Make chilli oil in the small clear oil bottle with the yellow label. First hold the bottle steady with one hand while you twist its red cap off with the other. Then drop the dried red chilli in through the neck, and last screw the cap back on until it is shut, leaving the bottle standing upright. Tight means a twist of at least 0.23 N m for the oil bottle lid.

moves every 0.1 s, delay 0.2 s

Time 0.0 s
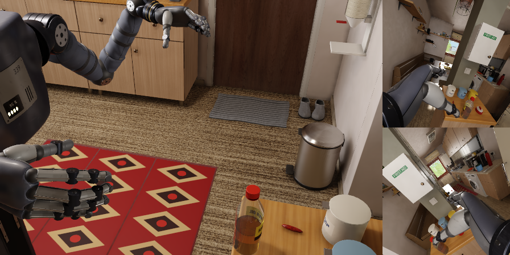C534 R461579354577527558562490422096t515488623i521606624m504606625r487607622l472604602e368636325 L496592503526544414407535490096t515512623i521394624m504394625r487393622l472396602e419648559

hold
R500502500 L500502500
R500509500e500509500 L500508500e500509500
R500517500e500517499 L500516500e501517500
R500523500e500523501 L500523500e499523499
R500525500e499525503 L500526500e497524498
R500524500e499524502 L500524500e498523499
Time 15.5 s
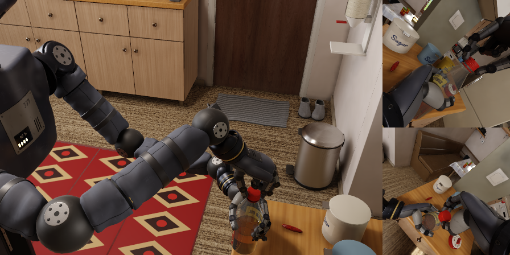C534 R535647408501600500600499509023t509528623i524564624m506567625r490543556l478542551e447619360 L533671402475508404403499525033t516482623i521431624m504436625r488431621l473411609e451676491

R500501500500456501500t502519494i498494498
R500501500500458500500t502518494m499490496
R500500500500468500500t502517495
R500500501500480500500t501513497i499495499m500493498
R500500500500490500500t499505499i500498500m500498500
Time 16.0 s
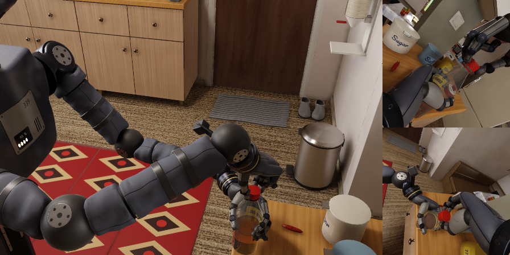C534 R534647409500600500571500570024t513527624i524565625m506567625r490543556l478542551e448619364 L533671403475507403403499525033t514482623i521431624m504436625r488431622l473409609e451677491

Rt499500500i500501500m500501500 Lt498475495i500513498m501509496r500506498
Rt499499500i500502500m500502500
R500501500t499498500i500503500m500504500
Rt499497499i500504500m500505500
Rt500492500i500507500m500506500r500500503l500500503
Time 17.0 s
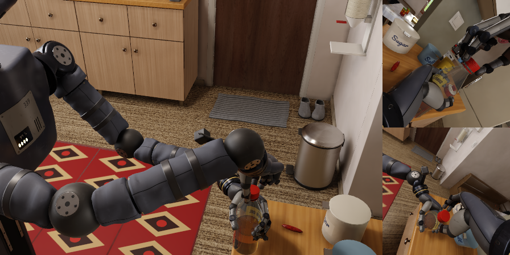C534 R534647409500600500557500582042t514518624i524574625m506575625r490541561l478540555e450618368 L533671403475507403403500525033t513482623i521431624m504436625r487431621l473409608e451677491

Rr500500502
hold
Rr500499501l500499501
R500500500500501500500r500499501
R500500500500507500500l501500501
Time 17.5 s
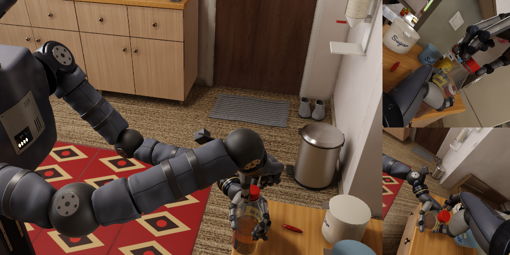C534 R534647409500600500557500582042t515518624i524575625m506575625r490541565l478540558e450618368 L533671403475507403403500525033t514482623i521431624m504436625r487431621l473409609e451677491

R500500500500516500500e496502486
R500500500500530500500
R500499499500541500500
R500500500500547500500
R501499501500549500500
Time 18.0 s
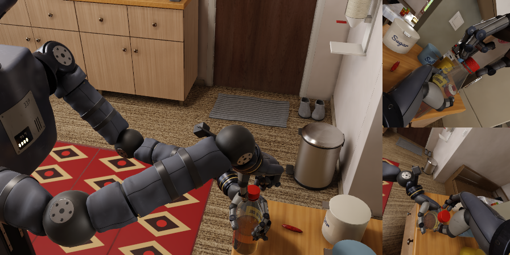C534 R535647409500600499576501566042t515518624i524575625m506575625r490540566l479539560e447619363 L533671403475507403403500525033t514482623i521431624m504436625r487431621l473409609e451677491

R501499502501551500500
R501500502501552500500
R501500501500552500500
R501499500499551500500t500503500i500497500m500497500
R500500500499545500500t500505500i500496500m500495500e511488543
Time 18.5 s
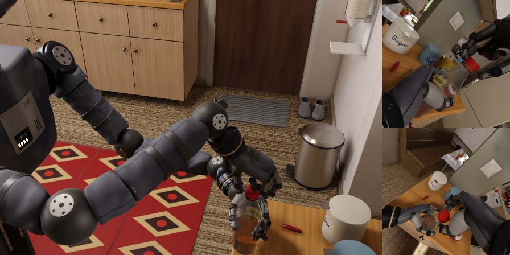C534 R535647409500600500598500480042t515518624i524575625m506575625r490540566l479539560e448617365 L533671403475507403403500525033t514482623i521431624m504436625r487431621l472409609e451677491

R499500501500536501500i500496500m500495500e506482538
R499500500500522501500t500504500i500496500m500495500e503483525
R499499499500510500500t500503500i500496500m500495500
R500499499500504500500t500504500i500496500m500495500 Lt500475495l500499500
Rt500504500i500496500m500499500
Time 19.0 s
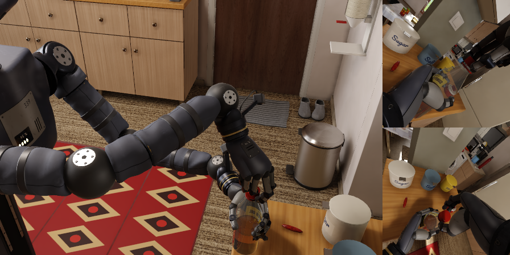C534 R535647410500600500561500420032t515523624i524570625m506569625r490540566l479539560e453610384 L533671403475507403403500525033t514482623i521431624m504436625r487431621l472409609e451677491

Rt500499500i500496500
R499501501500499500500i500496500
R500501501500497500500t500504499i499500500m500498499e499496496
R500500500500493500500t501511498i499497499m500495498r500500498l500500498e499495491
R500499499500482500500t501514497i499495498m500493498r500500497
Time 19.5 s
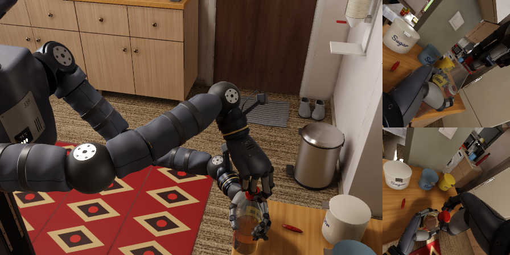C534 R535647409500600500558500418028t515523624i524565625m506568626r490540566l479539560e453609385 L533671403475507403403500525033t514482623i521431624m504436625r487431621l473408608e451677491

R500500499500470500500r500500497l500500497
R499500499500459500500i499494499m500493498r500500497
R499500499501452501500t500514497i499494499r500500497l501501498e488505457
R500500499501449501500t500515496i499493498m500492497r500500497l501501498
R500500500501448500500t500517496r500500497l500501498 Lt502475496i499513497r501506498
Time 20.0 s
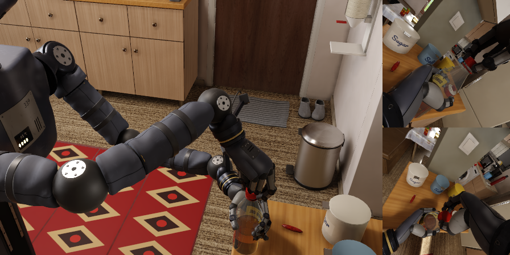C534 R535647409500600499587500450024t516526624i524564625m506566625r490540563l479540557e451610371 L533671403475507403403500525033t514482623i521431624m504436625r487431621l473408608e451677491

R500500500501450499500l500500498
R501500500500453500500r500501497l500500498
R501500500500455500500t499516495l500501498e503502505
R501500500501456500500
R501500500501464499500r499501499l500501498
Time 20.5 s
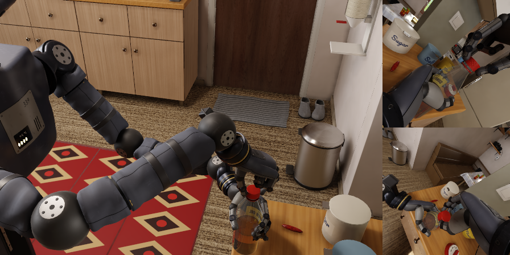C534 R535647409499600499592501540024t516526624i524564625m506566625r491540558l479541553e446614359 L533671403475507403403500525033t515482623i521431624m504436625r488431621l473408608e451676491

R500500500500476500500t499516496
R499500500500488500500t500508499i500497500m500496499l500500499
R500500500500495500500t500499500i500501500m500501500r501499501l500500501 Lt499476495r500505499l500499500
Rt500499500i500502500m500502500
R500501500t500498500i500503500m500503500
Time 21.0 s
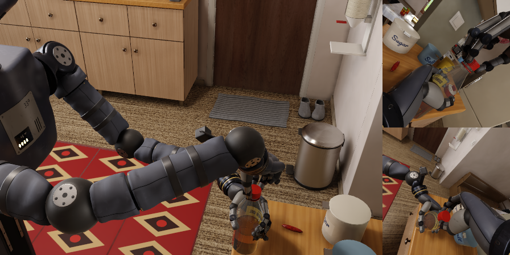C534 R535646409500600500558500582024t516526624i524564625m506566625r490542557l478542551e449614367 L533671403475507403403500525033t516482623i521431624m504436625r488431621l473409608e451677491

Rt499497500i500504500m500504500 Lt499475495i500514497m501509496r500506498l500504501
Rt499493500i500508500m500507500r500500502l500500501
Rt499493500i500507500l501497503
Rt499497500i500505500r499500504l500499503
Rr499500504l501497504
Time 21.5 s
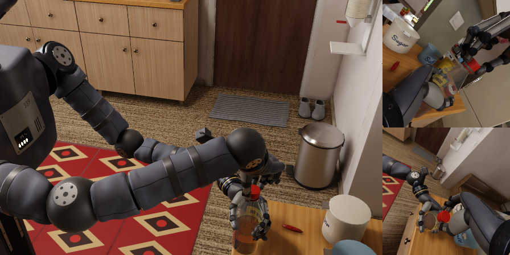C534 R535647409500600500557500582035t516521625i524570625m506572625r491540558l478542552e449614368 L533671403475507403403500525033t514481623i521431624m505436625r487431621l473411609e451677491

Rt500501500
Rr500500502l501499503
Rr500500502
Rr500500502
Rr500500502l500500501
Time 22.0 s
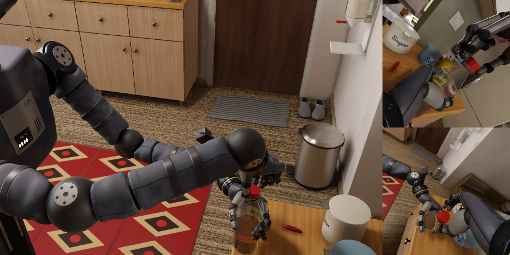C534 R535647409500600500557500582042t515518625i524575625m506575625r490540563l479538557e449614368 L533671403475507403403500525033t514481623i521431624m505436625r487431621l473412609e451677491

hold
R500499500500505500500
R500499500500513500500
R500500499500524500500 Lt502475496l500499500
R500500498500535500500
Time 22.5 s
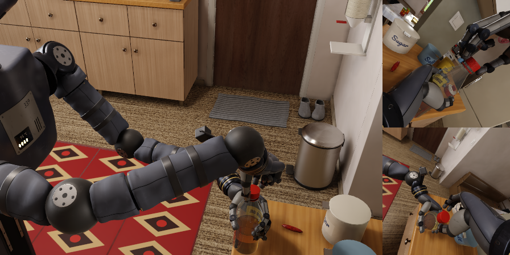C534 R535646410500600500561500579042t515518625i524575625m506575625r490540566l479538559e449614367 L533671403475507403403500525033t514481623i521431624m505436625r487431621l473412609e451677491

R499500499500543500500
R499500500500546500500
R500500501500548500500
R501500501500550500500
R501500501500552500500 Lt501474495r501506498l500499500
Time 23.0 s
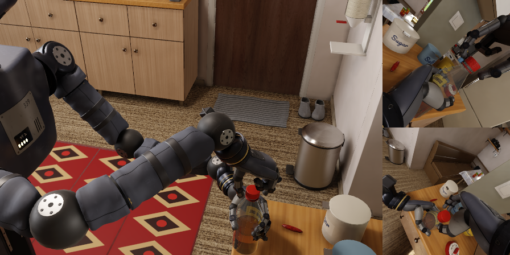C534 R535647409499600499598501520042t515518625i524575625m506575625r490540566l479538559e446613359 L533671403475507403403500525033t515482623i521431624m505436625r487431621l473410609e451677491

R500499500500552500500e513488538
R500499500500549500500t500506500i500495500m500495500
R500499500500542500500 L500500500
R499500501500531500500t500505500i500495500m500495500
R499500500499517500500t500505500i500495500m500495500
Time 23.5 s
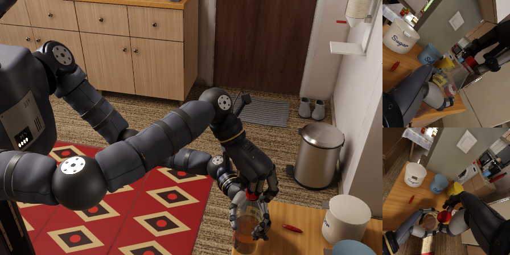C534 R535646409500600501575501434037t515521625i524572625m506572625r490540566l479538559e451608374 L533671403475507403403500525033t515482623i521431624m505436625r488431621l472408608e451677491

R499501500499507501500t500505500i500495500m500495500
R500501499500502501500t500505500i500495500m500495500 Li499513498l501500500
Rt500502499i500499500m500499499
Rt500509497i499497499m500496498r500500499l500501499
R500501500500499500500t501516495i499494498m500493497r500500497l501501498 Ll500499500
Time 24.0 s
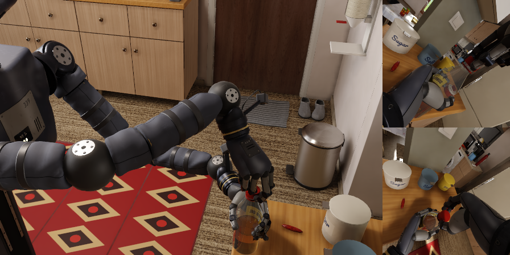C534 R535646409500600500558500418027t515525625i524566626m506567626r490540566l479538559e453607385 L533671403475507403403500525033t515482623i521430624m505436625r488431621l473408608e451677491

R500500500500496500500t501518495i499492498m499491497l501500497
R499500500500489500500t501512497i499495498m499493498r500500497l501500497
R499500500500477500500t501511498i499495499m500494498r500500497
R500500499501465500500r500500497l500500498e492502460
R500499499501456500500t499512497m500494498r500500497l500500498
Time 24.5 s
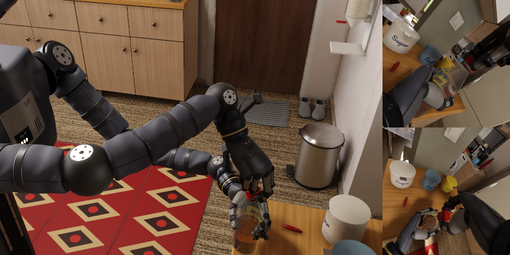C534 R535647409500600500567500426025t516527624i524566625m506567625r490540562l479539556e453607382 L533671403475507403403500525033t515482623i520430624m505436625r488431621l473407608e451677491

R500499499500450500500t499514496i499494498m500493498l500501498
R500500500500448500500t499516496i499493498r500501497l500501498
R500500500501449500500t499516495m500492497e490509476 Le500501500
R500499500501451500500i499493498l500501499
R500499500501453500500r499501499l500501499
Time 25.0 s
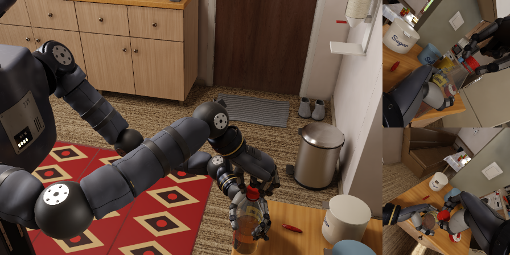C534 R535646409499600499600501503024t516527624i524566625m506567625r490541558l479540552e447611362 L533671403475507403403500525033t515481623i520430624m505436625r488431621l473407608e451676491

R501498500501455500500
R501496501500459500500
R500491501500469499500t501516496r500502499l500501499
R500487501500481499500
R500487500500491500500t501514497i499494499m500493498
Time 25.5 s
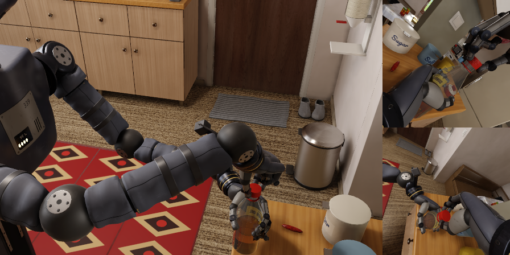C534 R535645409499600500566501575024t515527624i524566625m506567625r490542557l478541551e448614363 L533671403475507403403500525033t515481623i520430624m505436625r488431621l473407608e451677491

R500489499t500511497i499496499m500494498
R500493499
R500497499
hold
R500500500
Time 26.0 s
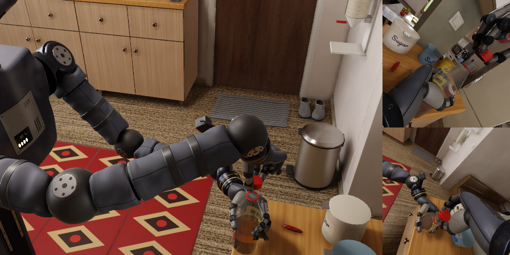C534 R535640409500600500557500582025t515527624i523566625m506567625r490543556l478542550e450610369 L533671403475507403403500525033t515481623i520430624m505436625r488431621l473407608e451677491

hold
hold
R498499495500501497500 Lt500481497i500511498m500506497r500504499
R494498489500502494500 Lt500494499i500504499m500502499r500501500
R489498479500504490500e480510455 Lt500501500i500499500m500499500r500499500
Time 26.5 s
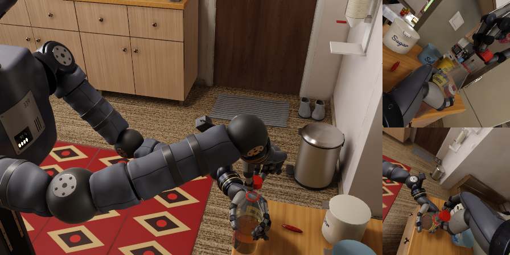C534 R535639409500600500557500582025t515527624i523566625m506567625r490543556l478542550e450610369 L533671403475507403403500525033t515482623i520430624m505436625r488431621l473407608e451677491

R485496471501506486500e473513446 Lt500501500i500498500m500498500r500498500l500498499
R481495465501507482500t501512497i500495499 Lt500501500i500497500m500497500r500497500l500496499
R480495463501507480500t501511498 Lt500502500i500497500m500496500r500496500
R482496467501506483500 Lt500511501i500487501m500483500r500488500l500491496
R485496475501505486500t501513497m499493498 Lt500519501i500478500m500477501r500479500l499490495
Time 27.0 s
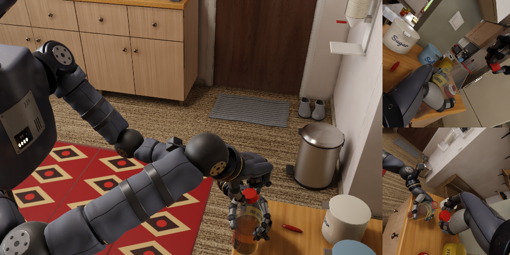C534 R529637395526597498563485576025t515527624i524566625m507567625r490543556l478542550e438617345 L533671403475507403403500525042t515486623i521426624m505433625r488427621l473405607e451676491

R491498485500503491500t501512497m499494498 Lt500528497i500477500m500472500r500476500l499493496
R495499492500501495500 Lt500518498i500487501m499479500
R498499497t501511497 Lt500505500r500491500
Lt500496502i500497500r500495500
hold
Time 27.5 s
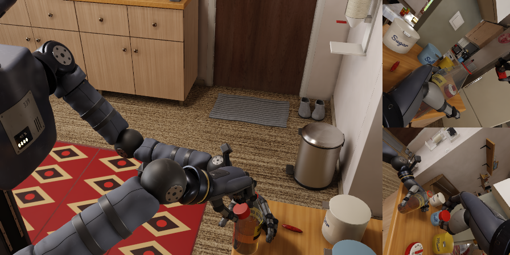C534 R523636384544590497564471572025t515527624i524566625m506567625r490543556l478542550e423623330 L533672403475507403403500525096t515515622i521399626m504399626r488400622l472396602e451677491

Lt500497501
Lt500498501
L500500501l500501501
L501500505l500502501
L503499511l501503502
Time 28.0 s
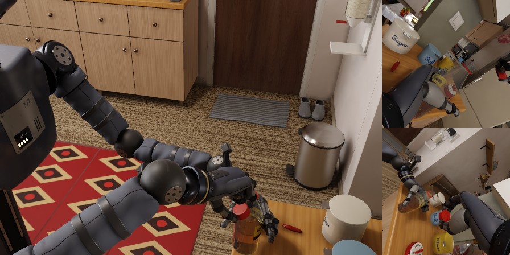C534 R523636384543590497563471572025t515527624i524566625m506567625r490543556l478542550e423623330 L533671403475507403403500525096t515509624i521398625m504397626r488396622l472395602e451677491

L505498521t500501500l500501501
L507497530
L509497536
L510497539
L509497535
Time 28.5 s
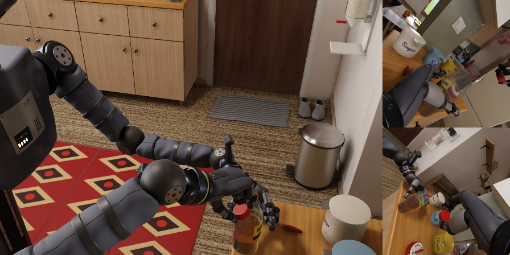C534 R523636384543590497563471572025t515527624i524566625m506567625r490543556l478542550e423623330 L536671413475507403403500525096t515510624i521398625m504397626r488396622l472397603e451677496

L507497527
L504498516
L502499509
hold
hold
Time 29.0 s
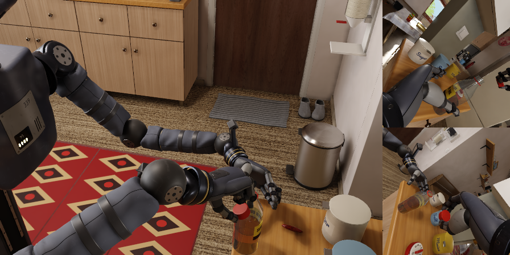C534 R523636384543590497563472572025t515527624i524566625m506567625r490543556l478542550e423623330 L540669428475507403403500525096t515510624i521398625m504397626r488396622l472397603e452676504

hold
Lm500501500
L500500500t500501500i498498499m500517498r500508501l501502501
Lt500502500i496497499m501543484r500537495l502520506
Lt500502499i495496498m502553461r501556473l506550497
Rt499511498m501494498 Lt500502499m502536455r502549449l507559470
Lm502514468r502524456l504537452
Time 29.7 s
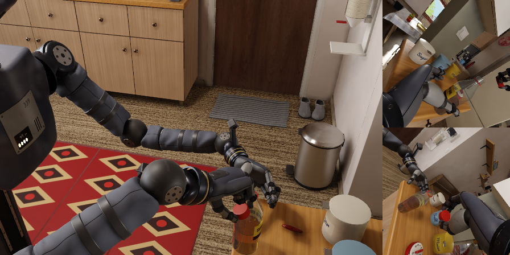C534 R523636384543590497563472572025t515527624i524566625m506567625r490543556l478542550e423623330 L540669428475507403403500525086t515510624i519398625m504420621r488412622l473404606e453676505

Lt500501500r501505478
Lm500501496l500500486
Lr500500495l500499495
Rt501512497i499495499 Lr500499496l500500498
hold
